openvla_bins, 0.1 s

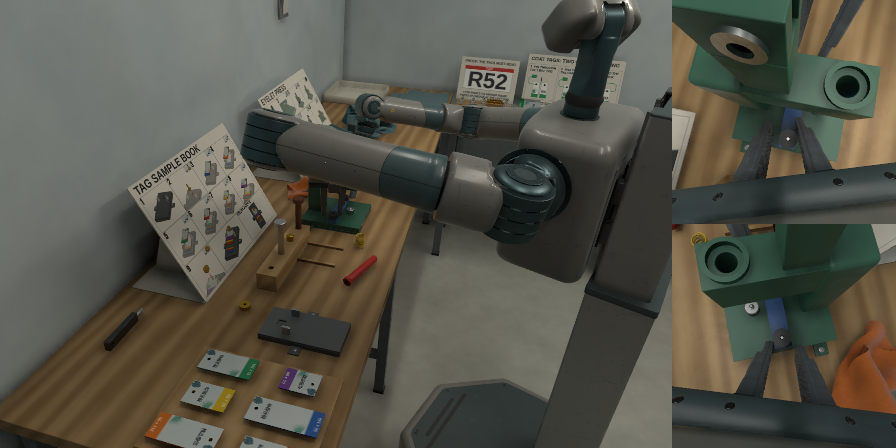R 32 -95 1547, -25 95 21, -81 -32 50, 34. L -12 -39 1448, -5 61 79, 100 -1 7, 34. Base. Camera 751, 3 -86 -51

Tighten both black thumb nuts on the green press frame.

128 128 128 128 128 128 66 128 128 128 128 128 128 66 128 128 128
